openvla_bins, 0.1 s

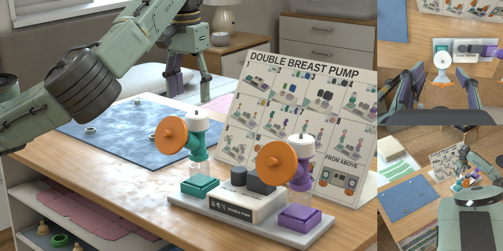R 3 -72 1255, 6 93 36, 76 19 -62, 71. Base. Camera 634, -5 -93 -35

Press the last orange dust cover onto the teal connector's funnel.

118 123 124 128 128 128 199 128 128 128
